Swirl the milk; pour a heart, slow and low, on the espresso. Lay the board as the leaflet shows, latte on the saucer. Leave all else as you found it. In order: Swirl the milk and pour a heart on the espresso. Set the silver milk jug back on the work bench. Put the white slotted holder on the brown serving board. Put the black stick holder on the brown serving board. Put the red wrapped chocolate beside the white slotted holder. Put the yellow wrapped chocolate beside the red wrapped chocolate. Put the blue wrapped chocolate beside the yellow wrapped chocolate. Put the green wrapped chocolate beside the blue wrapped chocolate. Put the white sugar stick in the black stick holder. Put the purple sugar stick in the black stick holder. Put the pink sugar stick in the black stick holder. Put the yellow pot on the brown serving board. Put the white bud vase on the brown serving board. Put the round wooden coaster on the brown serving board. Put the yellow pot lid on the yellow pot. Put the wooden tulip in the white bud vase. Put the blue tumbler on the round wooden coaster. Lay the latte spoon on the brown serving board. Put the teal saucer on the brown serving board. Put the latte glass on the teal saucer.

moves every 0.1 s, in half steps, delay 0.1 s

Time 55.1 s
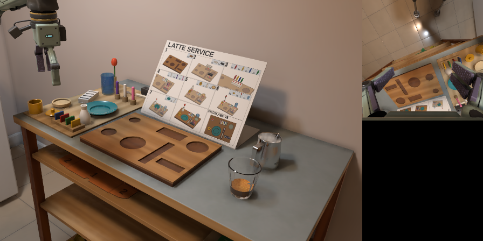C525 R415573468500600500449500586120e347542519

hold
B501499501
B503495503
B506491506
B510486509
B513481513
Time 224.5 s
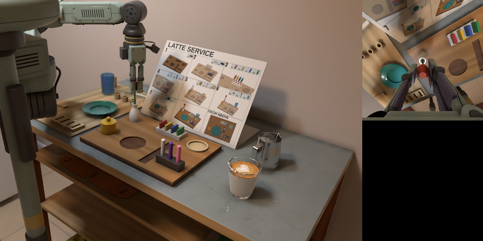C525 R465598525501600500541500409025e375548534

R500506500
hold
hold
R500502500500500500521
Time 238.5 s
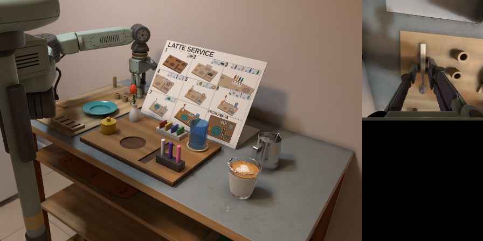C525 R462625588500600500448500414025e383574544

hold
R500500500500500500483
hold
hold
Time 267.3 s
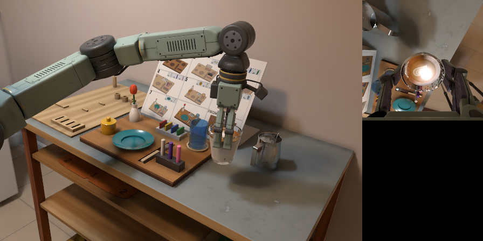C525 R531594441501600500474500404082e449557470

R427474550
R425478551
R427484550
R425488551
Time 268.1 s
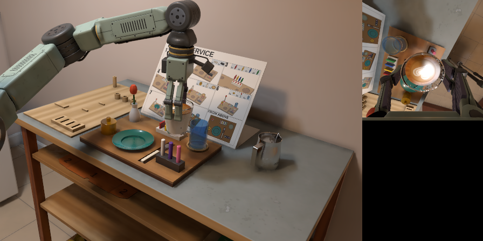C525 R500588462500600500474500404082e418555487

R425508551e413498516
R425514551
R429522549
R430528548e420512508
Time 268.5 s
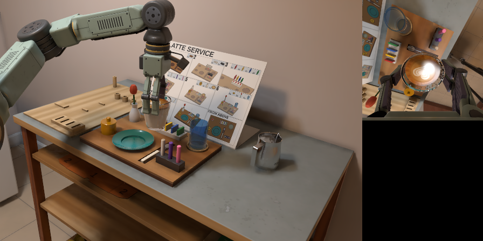C525 R485590472500600500474500404082e400554491

R439536543e422498500
R449540535e435502497
R462542526
R476540515
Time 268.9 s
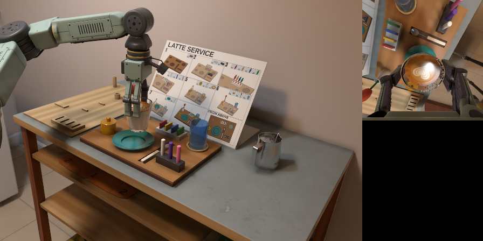C525 R472597481500600500474500404082e384556492

R486530508
R493518504
hold
R500500500
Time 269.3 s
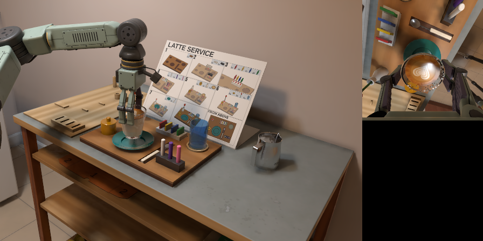C525 R468604483500600500474500404082e380560492

hold
hold
R500498500
R501502502
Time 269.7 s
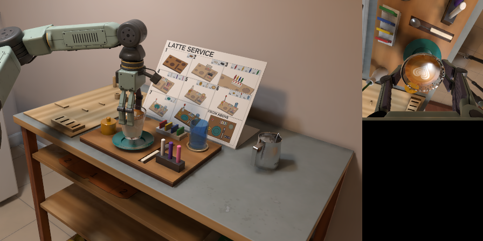C525 R468605483500600500474500404082e380560492

R502506504
R502508504
R501510502
R500512500
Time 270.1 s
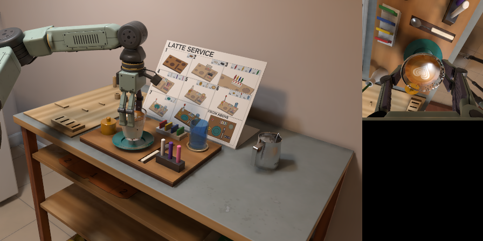C525 R469606484500600500474500404082e380561493

R499514498
R499512498
R500510500
R500506500
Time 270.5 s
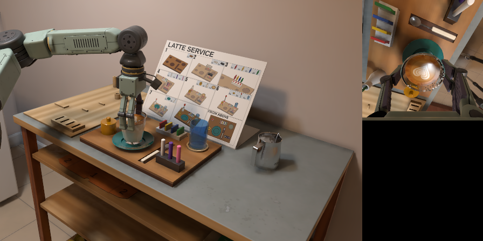C525 R469609484500600500474500404082e380562493

R500502500
hold
hold
R500500500500500500517
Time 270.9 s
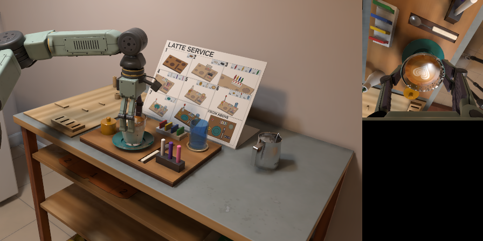C525 R469611484500600500474500404082e380563493

hold
hold
hold
hold
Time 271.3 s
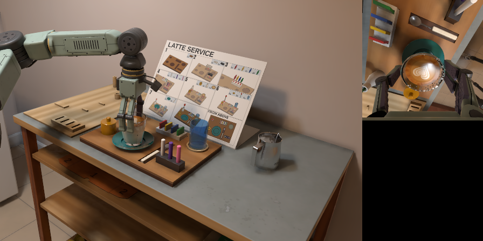C525 R469611484500600500474500404096e380563493

hold
R500498500
R500490500
R499476498
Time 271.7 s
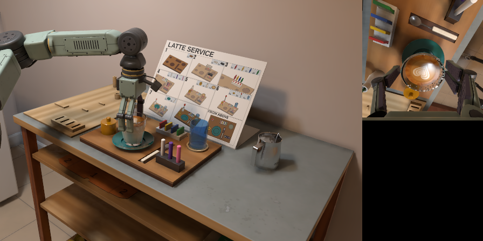C525 R469610484500600500474500404099e380563493

R499452498
R499434498
R491428489
R483436477
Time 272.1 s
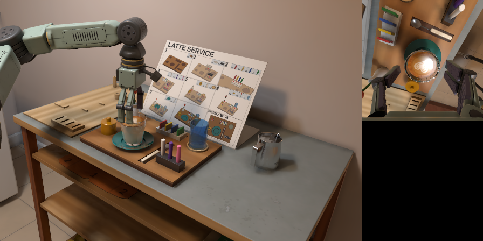C525 R468601484500600500474500404099e380558492

R482454476
R487474480
R492492490
R496498497
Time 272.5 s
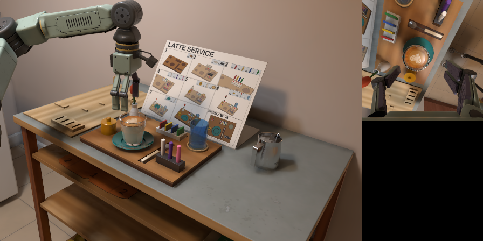C525 R465591479500600500474500404099e379553490

hold
hold
hold
hold
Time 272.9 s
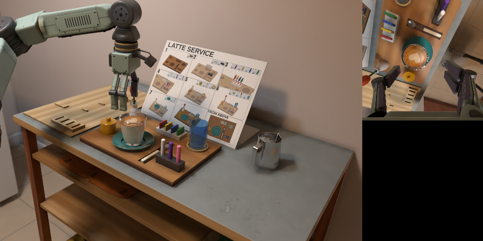C525 R465591479500600500474500404099e378553490

hold
hold
hold
hold
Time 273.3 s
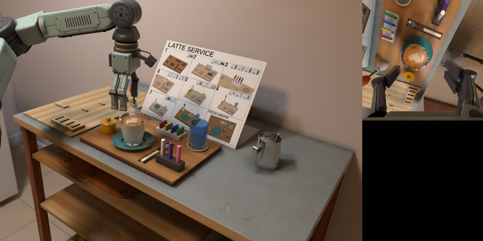C525 R465591479500600500474500404099e378553490

hold
hold
hold
hold
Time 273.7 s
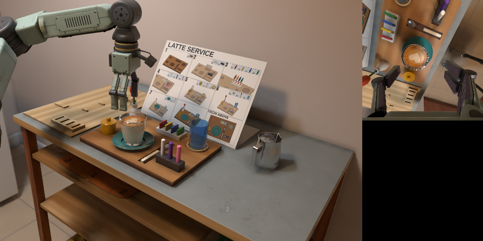C525 R465591479500600500474500404099e378553490

hold
hold
